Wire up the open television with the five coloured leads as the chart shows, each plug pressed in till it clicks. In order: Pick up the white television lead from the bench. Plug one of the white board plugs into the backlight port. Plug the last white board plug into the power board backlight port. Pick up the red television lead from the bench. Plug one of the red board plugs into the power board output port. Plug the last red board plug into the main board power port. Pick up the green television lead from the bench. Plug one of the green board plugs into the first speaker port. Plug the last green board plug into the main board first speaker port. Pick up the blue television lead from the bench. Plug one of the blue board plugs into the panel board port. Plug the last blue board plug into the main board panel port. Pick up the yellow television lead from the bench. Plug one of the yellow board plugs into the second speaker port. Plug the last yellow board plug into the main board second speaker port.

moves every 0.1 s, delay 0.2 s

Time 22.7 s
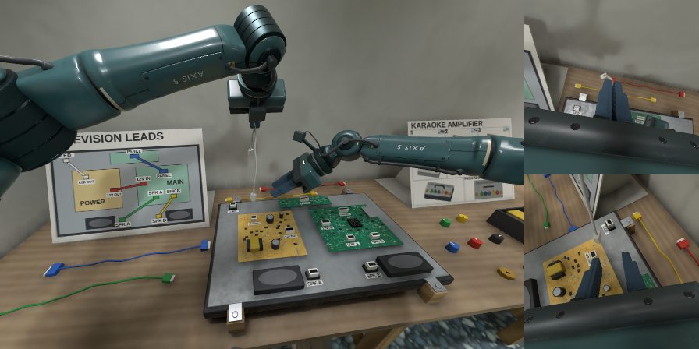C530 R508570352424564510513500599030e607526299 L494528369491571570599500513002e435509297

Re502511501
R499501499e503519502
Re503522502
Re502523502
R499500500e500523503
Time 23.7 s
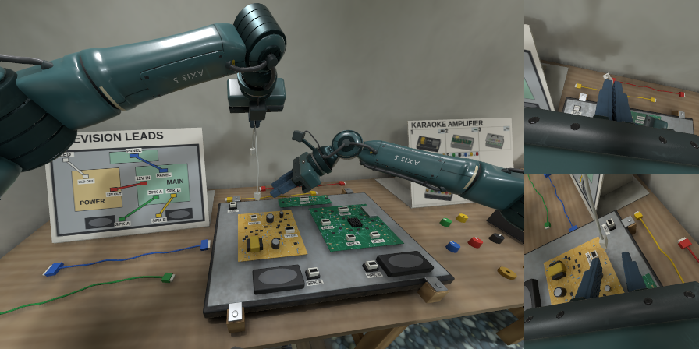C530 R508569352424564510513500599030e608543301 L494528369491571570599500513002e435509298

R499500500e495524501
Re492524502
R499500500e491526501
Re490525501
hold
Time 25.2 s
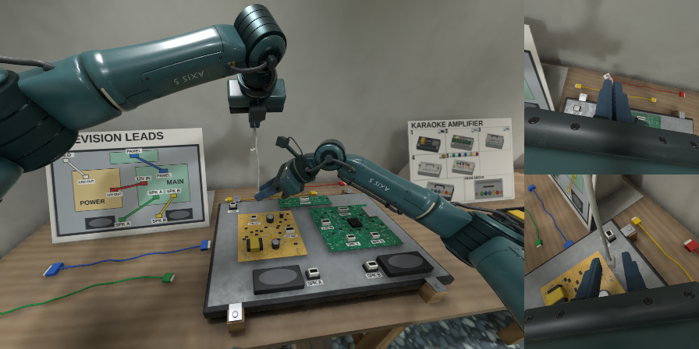C530 R498573353427565522530501595030e598564305 L494528369491571570599500513002e435510298

hold
R500500500500500500470
hold
hold
hold
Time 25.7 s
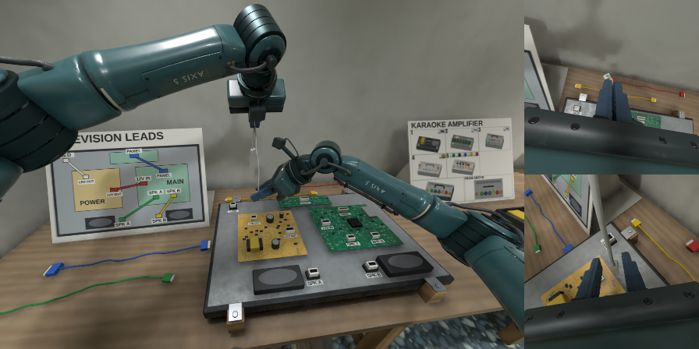C530 R496573353427564524532502595025e597564306 L494528369491571570599500513002e435510298

hold
hold
R498501500 L498500500
R487502498 L487504498
R474503496 L476507497
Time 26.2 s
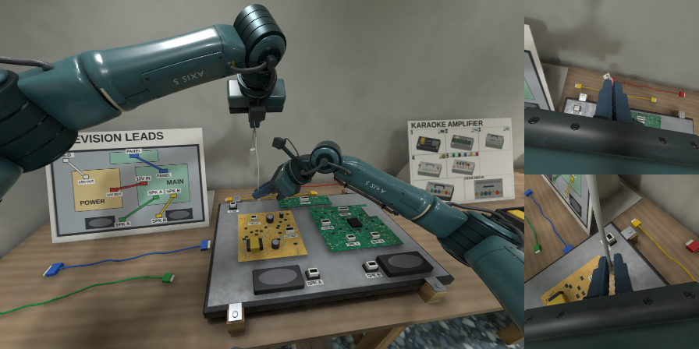C530 R496573353427564524532502595009e597564306 L494528369491571570599500513002e435510298

R469504496500498499500 L470509497500500500500
R471504496501495500500 L471509497
R479505497501489500500 L472509497
R487504498500485500500 L473508497
R491503499500483501500 L483505498
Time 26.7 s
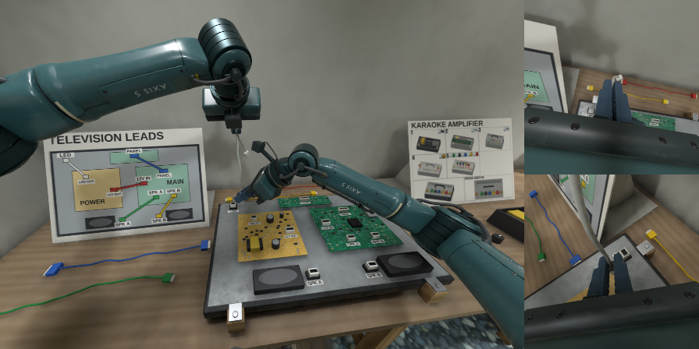C530 R483575351426564519526501597009e588565310 L481532367491571570599500512002e422512296

R492503499501483501500
R493504498501483500500
R493503499500484500500 L501500500
R496502500500490500500
hold
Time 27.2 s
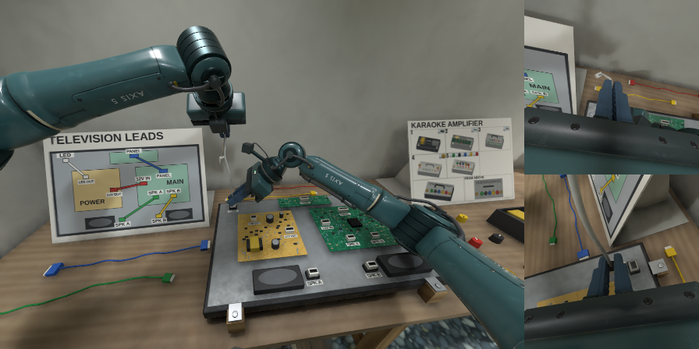C530 R478577350423564495494500600009e580566313 L475534366491571570599500513002e415514294

hold
hold
hold
R498501514500500502500 L499502510
R497503527500499503500 L497503519
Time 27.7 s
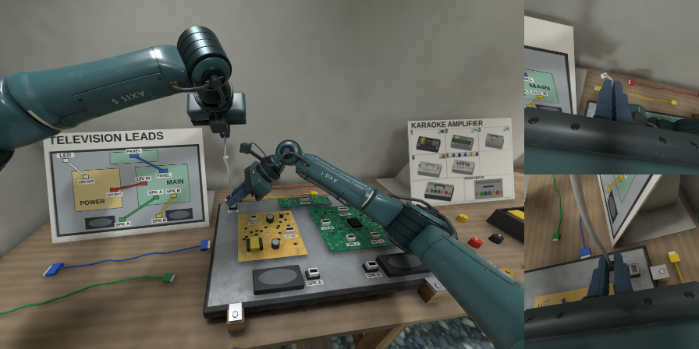C530 R477577350424564491488500599009e577566314 L475534366491571570599500513002e416514294

R498504520 L497505519
R500504506 L498504512
R500503500 L500503505
R499504500 L500504502
R499504499 L500504500
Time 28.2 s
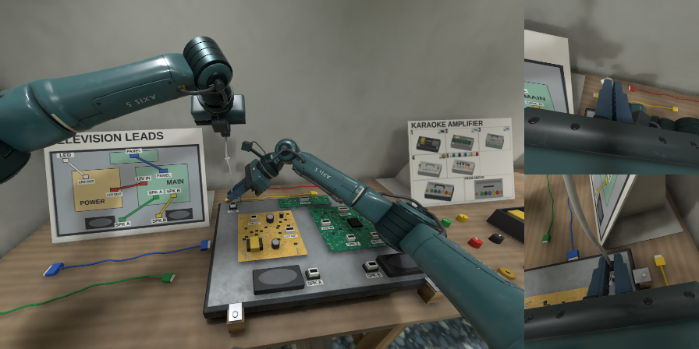C530 R476579358422562490487500599009e572566315 L474536374491571570599500513002e418516296

R499504499 L499504500e498498499
R499504499 L500504500
R499504499 L500504500
R500504499
R500505499
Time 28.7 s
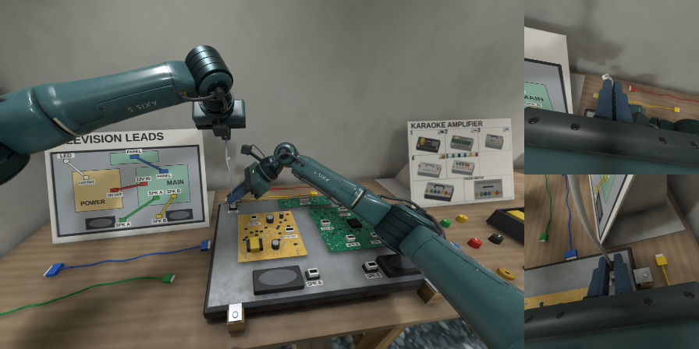C530 R476581358422562490487499599009e572567315 L474538374491571570599500513002e417516296

R501504499
R503504499
R504505499 L500500500
R504505499
R503505499499500499500
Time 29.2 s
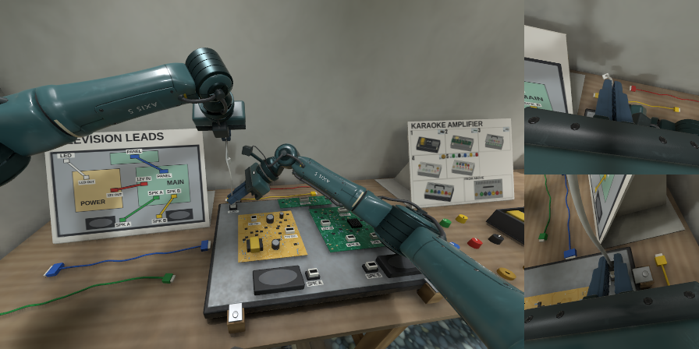C530 R476582358421561491487499599009e573568314 L474539374491571570599500513002e417517296

R501507499
R499508499
R498509498
R497510498
R498510498
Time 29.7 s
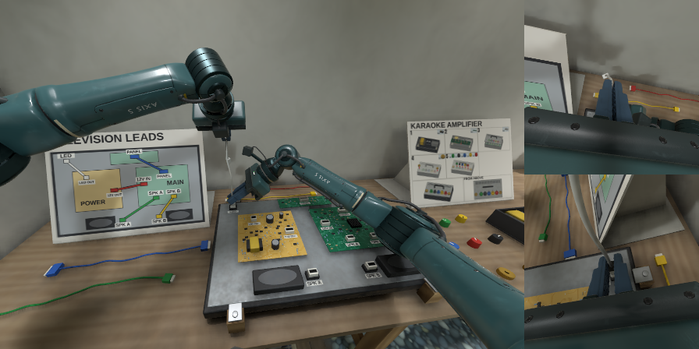C530 R476582358421560491488499599009e573568314 L474539374491571570599500513002e417517296

R500511499
R502512499
R501512499
R499510498
hold
